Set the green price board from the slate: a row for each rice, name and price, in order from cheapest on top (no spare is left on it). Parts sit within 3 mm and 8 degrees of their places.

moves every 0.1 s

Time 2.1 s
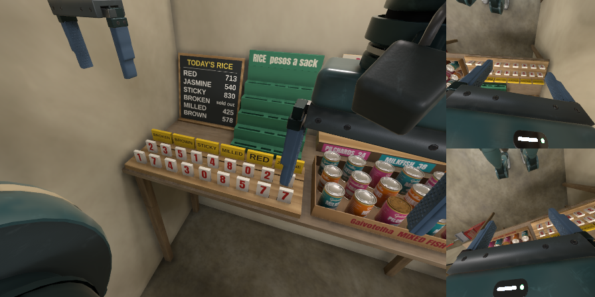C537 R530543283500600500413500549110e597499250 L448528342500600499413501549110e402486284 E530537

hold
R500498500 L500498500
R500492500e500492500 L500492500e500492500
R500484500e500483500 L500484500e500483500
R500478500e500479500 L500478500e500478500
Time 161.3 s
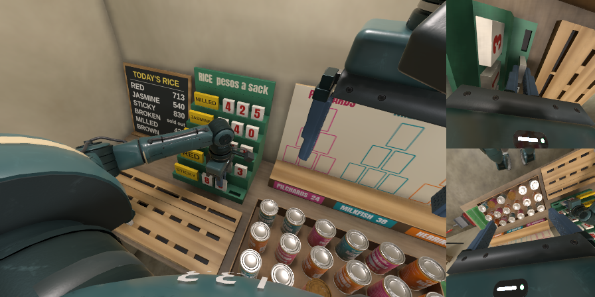C543 R535541282500600500417500556110e598497243 L498641355500600499458499409011e430581324 E534543

hold
hold
L500500500500500500511
hold
hold
hold
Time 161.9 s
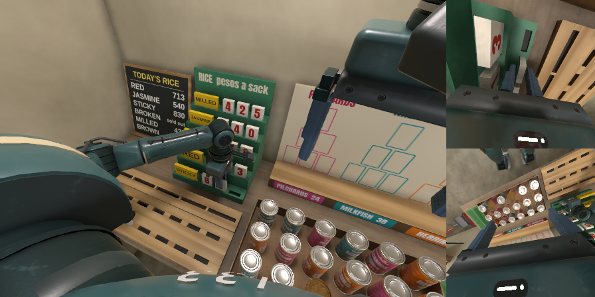C543 R535541282500600500417500556110e598497243 L498641355500600499458499409022e430581324 E534543

L499499500
L500494500
L499486500500500500506
L495475498
L488469495
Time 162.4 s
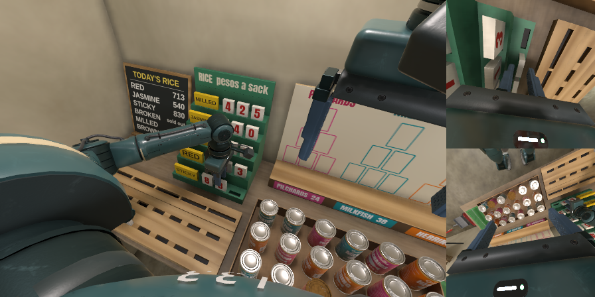C543 R535541282500600500417500556110e598497243 L496635355500600499458499409028e428579325 E534543

L474477490e471481497
L460488484
L454496482
L454499482
L455500483
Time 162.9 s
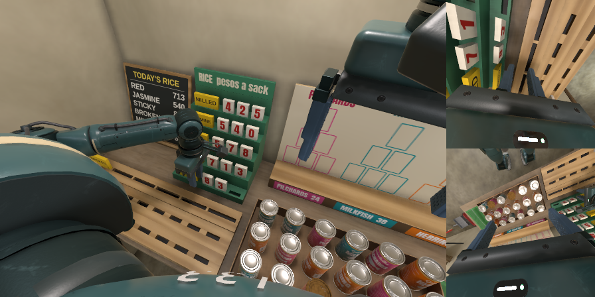C543 R535541282500600500417500556110e599497243 L476628347500600499458499409028e407565319 E534543

L455501483
L454501483
L454501483500500500500
L454501483
L454501483
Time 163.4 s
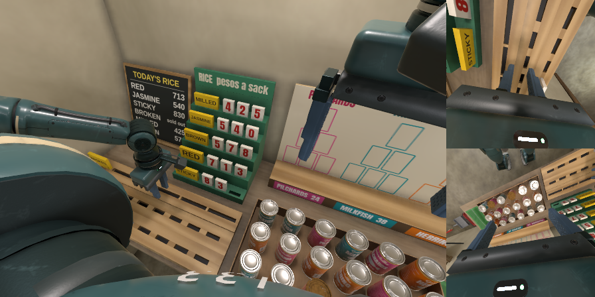C543 R535541282500600500417500556110e598497243 L450629337500600499458499409028e392533310 E534543

L454501484e500449486
L455503484
L460508483
L466514483
L479515487
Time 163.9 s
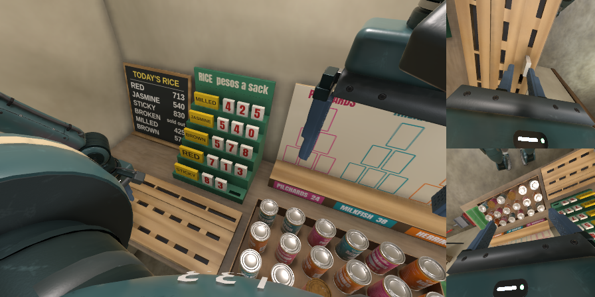C543 R535541282500600500417500556110e598496243 L427632328500600499458499409028e393514305 E534543

L490513492
L497507497
L499502499
hold
hold
L500507500
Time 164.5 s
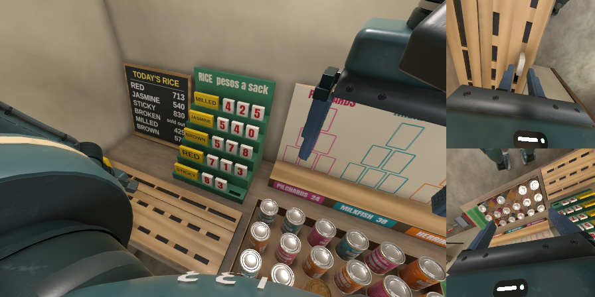C543 R535541282500600500417500556110e598496243 L424635326500600499458499409028e393515305 E534543

L500513501
L500516501
L500515500
L500509499
hold
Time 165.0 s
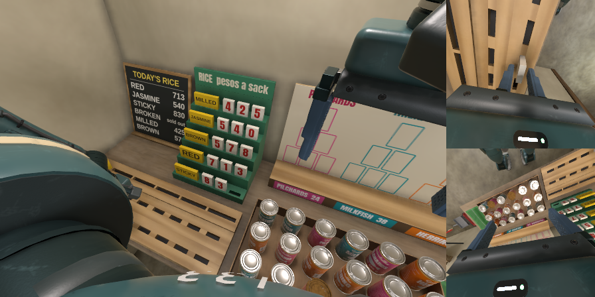C543 R535541282500600500417500556110e598496243 L424642325500600499458499409028e392522307 E534543

hold
L500500500500499500479
hold
hold
hold
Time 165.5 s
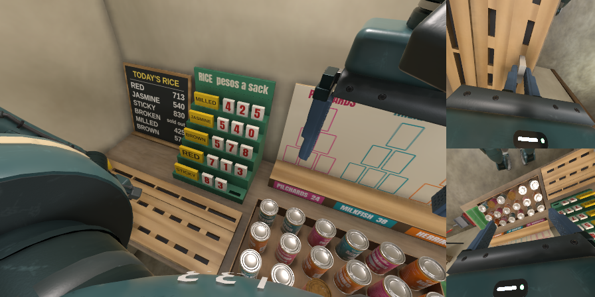C543 R535541282500600500417500556110e598496243 L424642325500600499459499409012e392522307 E534543

hold
hold
L500499501
L500493500
L500487500
L501480501
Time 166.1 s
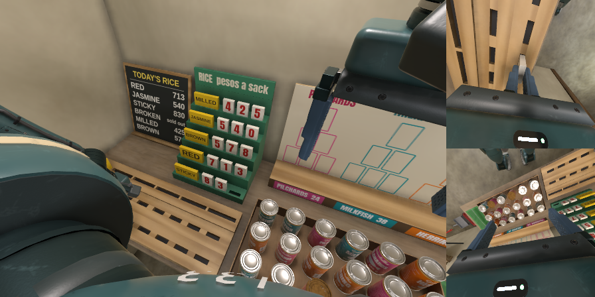C543 R535541282500600500417500556110e598496243 L424639326500600499459499409011e392519306 E534543

L501472502
L505463506
L511458511
L525466513
L540479512
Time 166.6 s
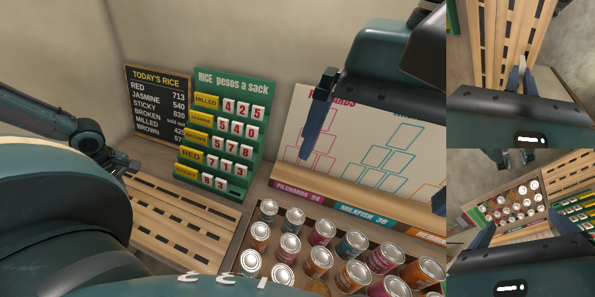C543 R535541282500600500417500556110e598496243 L430621330500600499459499409011e395506302 E534543

L548491510
L550499508500501500500
L551502507
L551502507501500500500
L551502507e509594516
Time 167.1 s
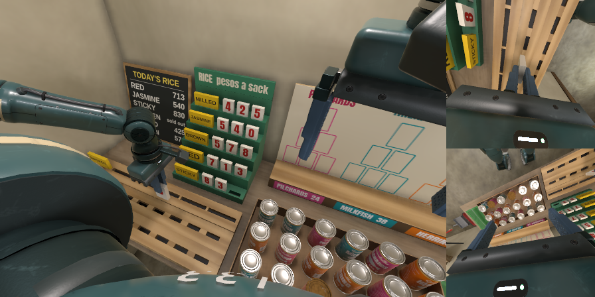C543 R535541282500600500417500556110e598496243 L458619335500600499458499409011e393535311 E534543

L550502507
L552502507
L552503506
L553503505500500500500
L551504506
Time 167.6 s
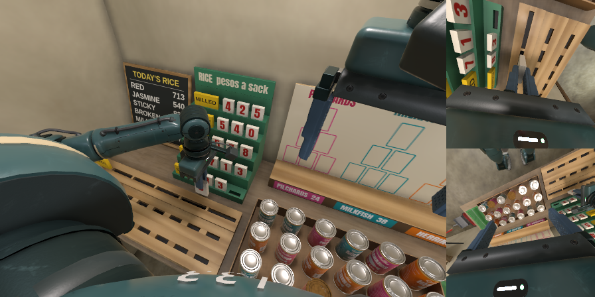C543 R535541282500600500417500556110e598496243 L487620338499600499458499409011e415574321 E534543

L548510510
L543517515
L534525519
L524530521
L513525517
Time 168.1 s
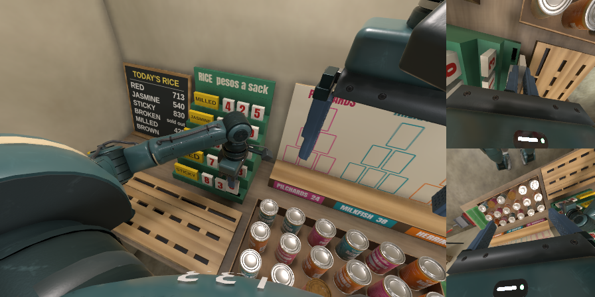C543 R535541282500600500417500556110e598496243 L507629346499600499458499409011e437584325 E534543

L506516511
L501509506
hold
hold
hold
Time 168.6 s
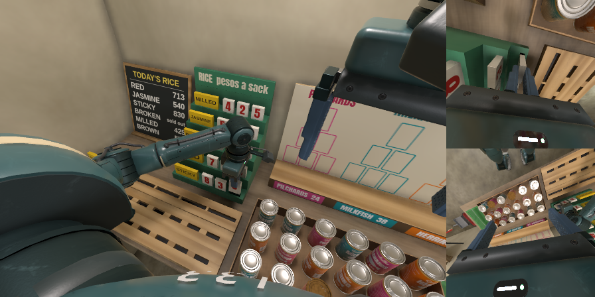C543 R535541282500600500417500556110e598496243 L509635350500600500458500409011e439585324 E534543

L500502499
L501505499
L501508500e499499500
L500509500
L500510500
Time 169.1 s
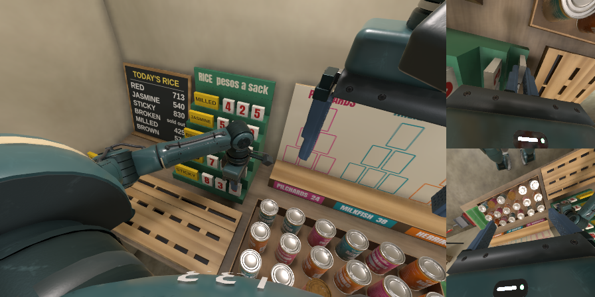C543 R535541282500600500417500556110e598496243 L509638350500600500458500409011e439585324 E534543

L500510499
L500506500500501499500
hold
hold
L500500500
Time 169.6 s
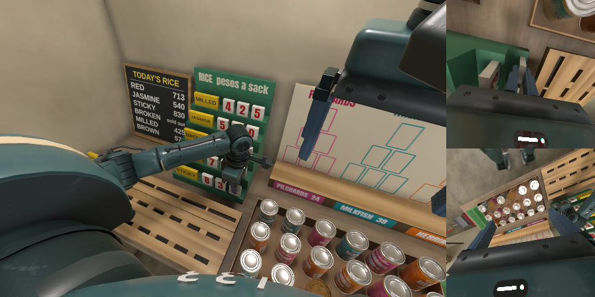C543 R535541282500600500417500556110e598497243 L510641350500600500457500410011e439586324 E534543

L500500500500499500511
hold
hold
hold
L500499500
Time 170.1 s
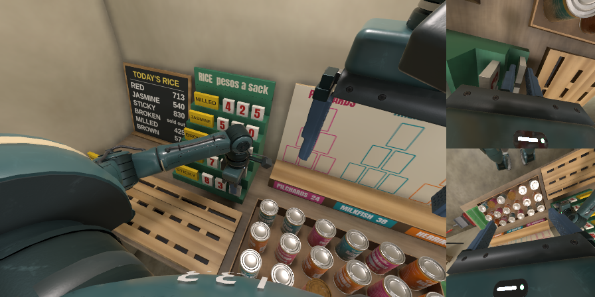C543 R535541282500600500417500556110e598496243 L510641350500600500458500409022e439586323 E534543

L500493500
L500485499
L498474495
L493467489500500500506
L483471479
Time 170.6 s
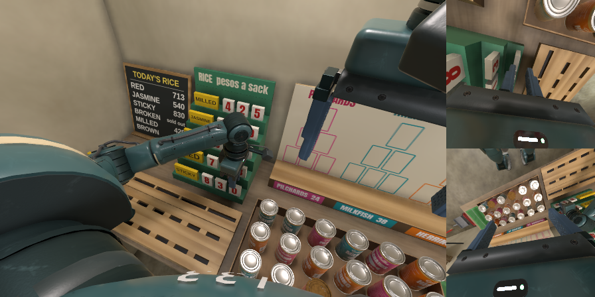C543 R535541282500600500417500556110e598496243 L507628346501600500458500409026e437584325 E534543

L472481472
L461488481
L453491494499500501540e453477492
L450492505499501501540
L450492511500500500540
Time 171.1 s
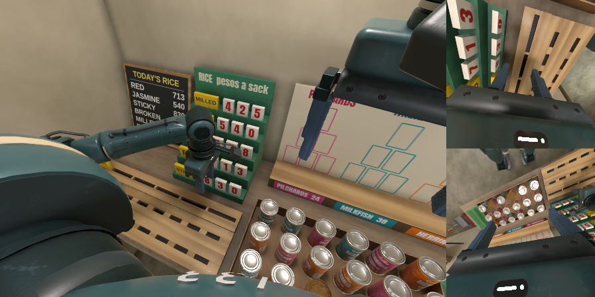C543 R535541282500600500417500556110e598496243 L484622341500600500458500409050e414574320 E534543

L451493512500500500540
L451493512499500500540
L451493513500500500540
L451493513500500500537
L451492513
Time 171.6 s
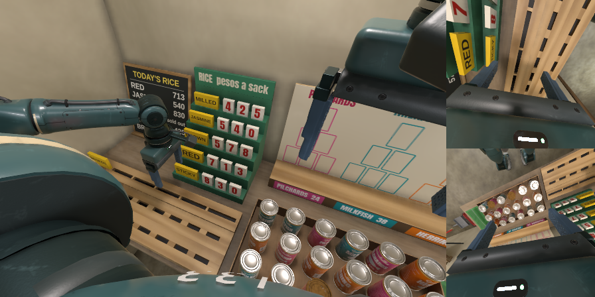C543 R535541282500600500417500556110e598497243 L456618348501600499458500409095e395546313 E534543

L451492514
L451492514
L452493513
L454493512
L457494511
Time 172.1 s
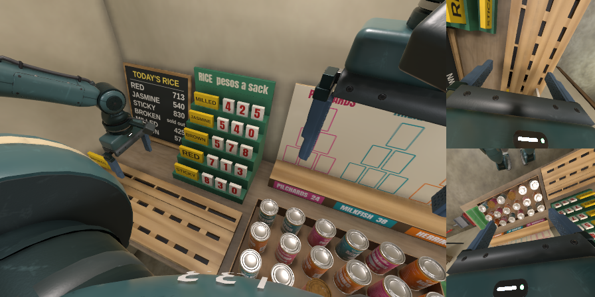C543 R535541282500600500417500556110e598496243 L430614356501600500458500409110e393517306 E534543

L469495508
L482497505
L491499502
hold
L500500500
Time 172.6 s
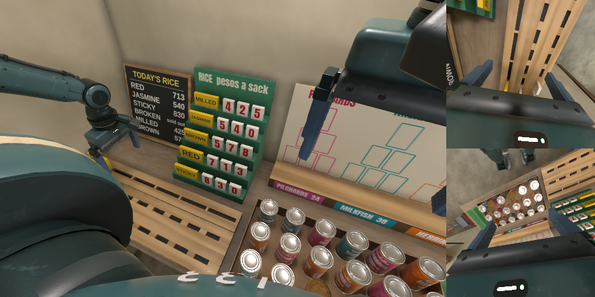C543 R535541282500600500417500556110e598496243 L422613358501600500458500409110e393514304 E534543

hold
hold
hold
hold
hold
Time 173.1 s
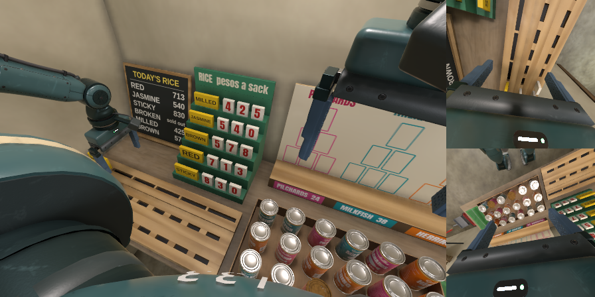C543 R535541282500600500417500556110e598496243 L423613358500600500458500409110e393514304 E534543

hold
hold
hold
hold
hold
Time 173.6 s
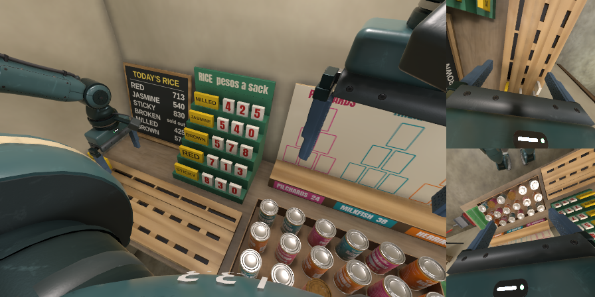C543 R535541282500600500417500556110e598496243 L423613358500600500458500409110e393514304 E534543

done
